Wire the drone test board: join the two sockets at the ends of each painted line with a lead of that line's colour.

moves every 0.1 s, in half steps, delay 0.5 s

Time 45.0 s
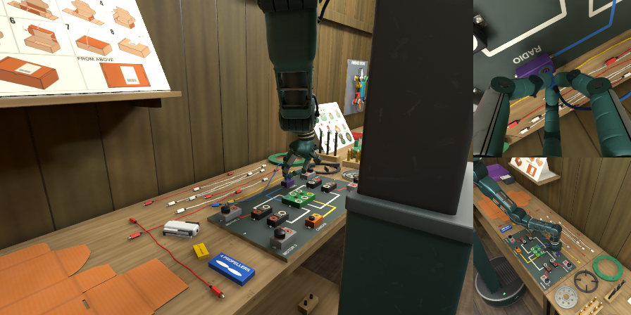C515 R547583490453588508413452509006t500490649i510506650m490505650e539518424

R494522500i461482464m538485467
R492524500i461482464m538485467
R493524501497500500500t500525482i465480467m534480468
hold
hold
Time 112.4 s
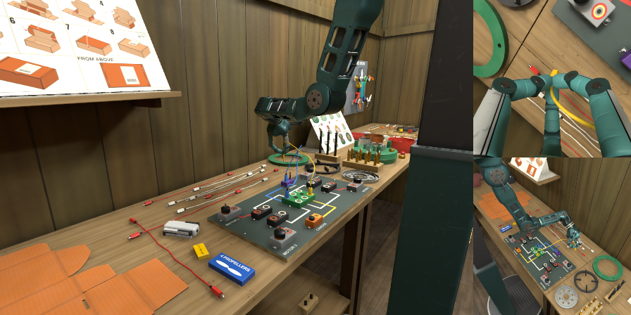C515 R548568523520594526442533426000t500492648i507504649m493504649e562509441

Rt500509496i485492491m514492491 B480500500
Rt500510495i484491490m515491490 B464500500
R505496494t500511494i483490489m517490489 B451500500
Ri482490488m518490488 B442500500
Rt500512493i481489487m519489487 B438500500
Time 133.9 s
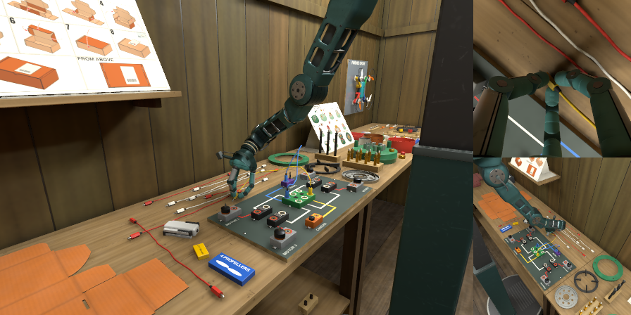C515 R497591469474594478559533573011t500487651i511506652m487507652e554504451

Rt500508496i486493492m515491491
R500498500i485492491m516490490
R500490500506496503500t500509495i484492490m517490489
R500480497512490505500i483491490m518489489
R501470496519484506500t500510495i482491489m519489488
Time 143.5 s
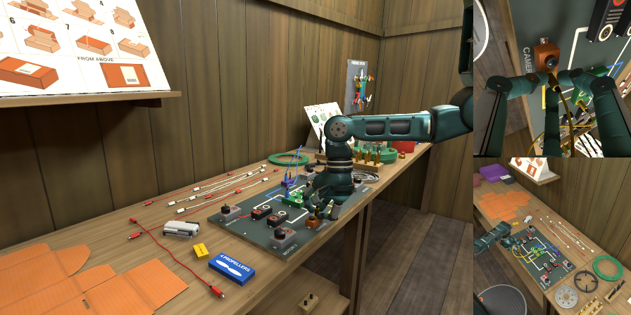C515 R555585418484587546478451584017t500485651i515509652m485508652e620513381

R500488500
R500486500t500499501
Rt500503499
hold
R499500501
Rt500501500
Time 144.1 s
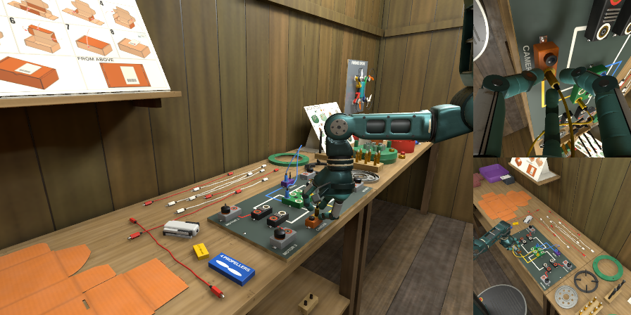C515 R555583418484587546478451584024t500478653i517510653m484509652e620513381

Rt500501500
hold
R500490500
R500470500
R501450499
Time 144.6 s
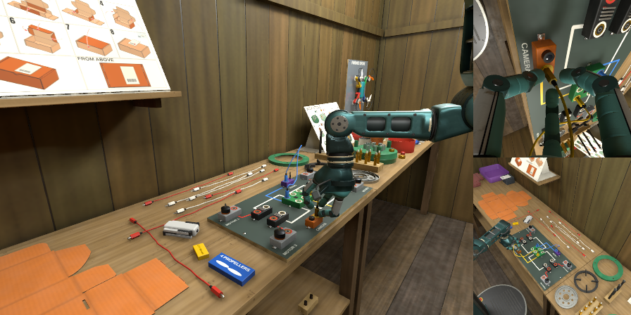C515 R555582418484587546478451584022t500480653i517510653m484509652e620513381

R500438500
R500432500502500504500t500502499i498499499m502499499
R500434500505502510500t500506498i493496497m507496497
R503426500508502515500t500502499i498499499m502499499
R501404501511502524500t500504498i494497497m506497497
R496390504511508529500t500498502i502501502m497501502
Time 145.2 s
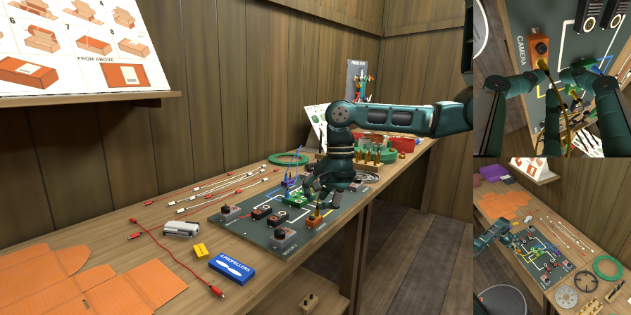C515 R555575418484587546478451584022t500481653i517510653m484509652e621513381

R488392508506516532500t500497502
R474410517500524535500i503502502
R456432527497530541500t500499500
R435452541492534541500
R417464554487534537500
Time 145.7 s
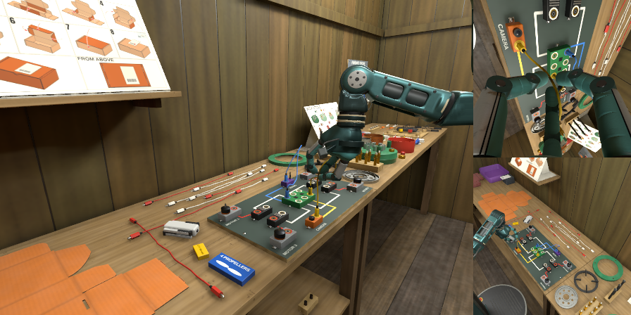C515 R554553418473581551487444582011t500486651i512507650m489507650e626512378

R413472556484532532500
R428480545485524522500
R454488529489514515500
R481494512
hold
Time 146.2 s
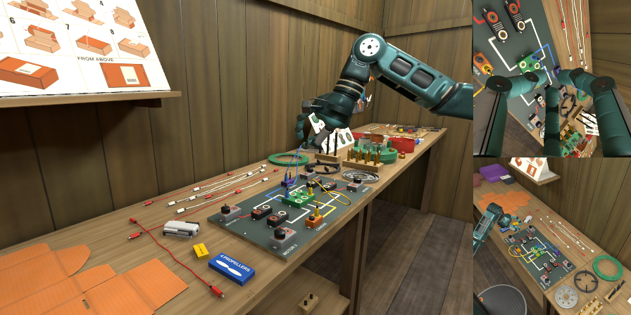C515 R544534425461572558525448582018t500483652i515509652m485509653e625512378

hold
hold
B504500500
B514500500
B529500500
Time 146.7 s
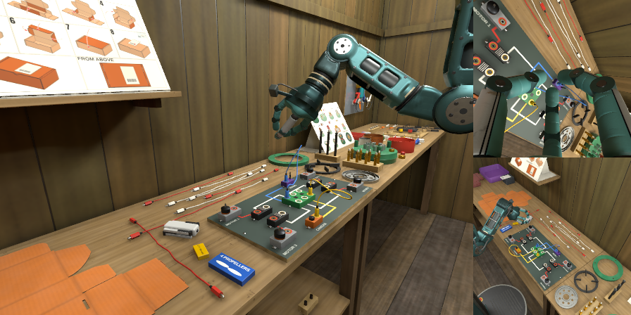C515 R530530433460572557544461581018t500483652i515509652m485509653e611514384

B543500500
B554500500
B560500500
B563500500
B560500500
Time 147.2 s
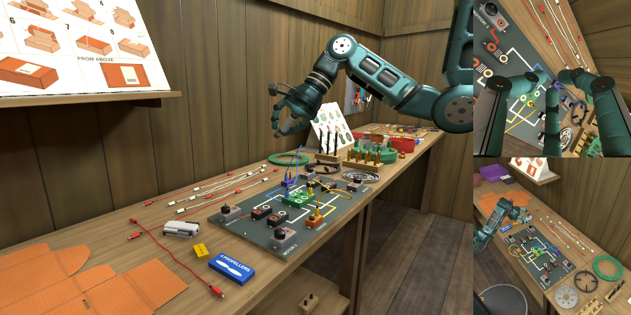C515 R529530434459571557544460580018t500483652i515509652m485509653e610514386

B553500500
B541500500
B527500500
B512500500
hold
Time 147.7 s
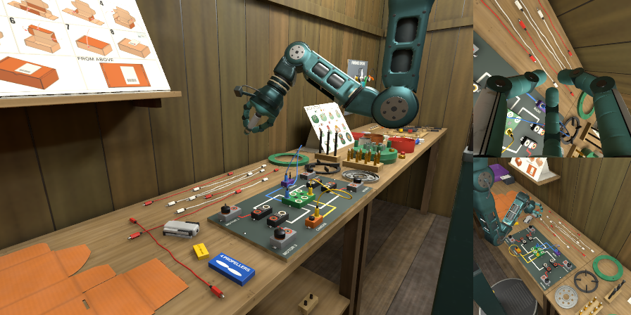C515 R508530456459571557544461581018t500483652i515509652m485509653e591514405

hold
hold
hold
hold
R473498521494506503500
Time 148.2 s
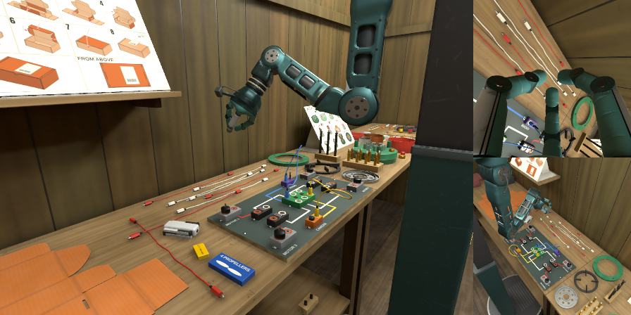C515 R496531468460572557544461581018t500483652i515509652m485509653e578514418

R449492537488514510500
R426482551481520518500
R413476559475524521500
R405472562470526521500
R403472563468526520500
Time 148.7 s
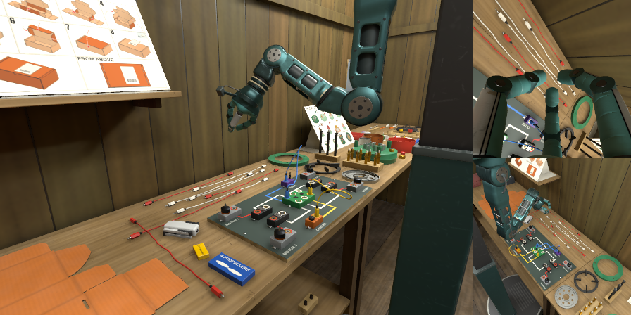C515 R497530467459571557544461581018t500483652i515509652m485509653e578514418

R403472563465524517500
R409472560465522514500
R427476550469518513500
R446482535478514509500
R471490520487508505500
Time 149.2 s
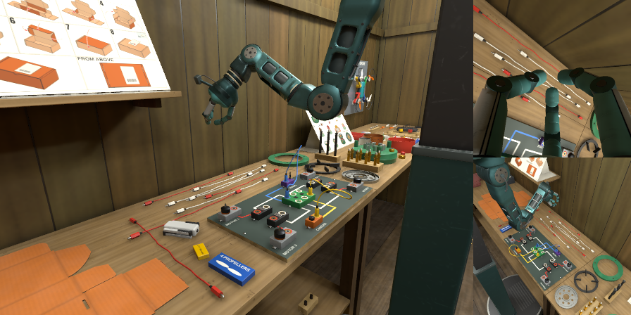C515 R476525481459576550564485575018t500483652i515509652m485509653e561511430

hold
hold
hold
hold
hold
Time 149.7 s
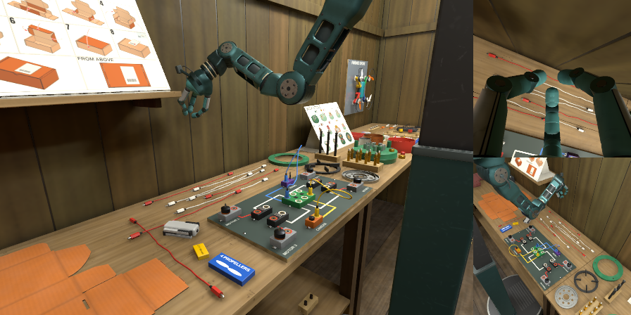C515 R457520493458583536576510564018t500483652i515509652m485509653e543502446

R500506500e500506500
R500518500e500518500
R500530500e500530500
R500540500e500540500
R500550500e501546499
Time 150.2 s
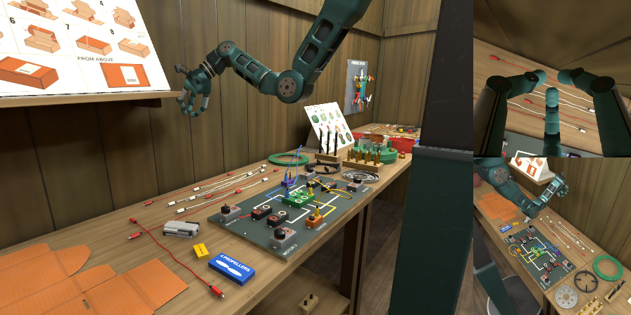C515 R457519493458583536576511564018t500483652i515509652m485509653e542501447

R500556500e503548497
R500550500e501546499
R500546500e501546499
R500544500e500546500
R500546500e500546500
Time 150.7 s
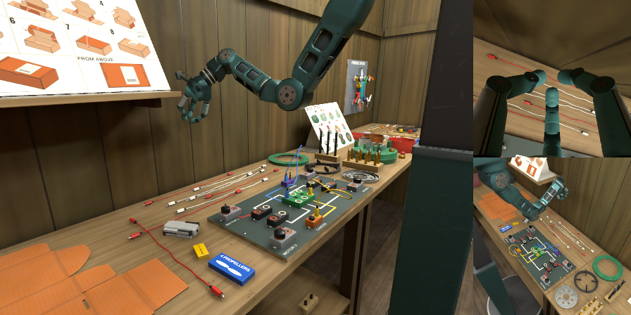C515 R457526493458583536576511564018t500483652i515509652m485509653e542506447

R500546500e500546500
R500544500e500546500
R500544500e500546500
R500546500e500546500
R500544500e500544500
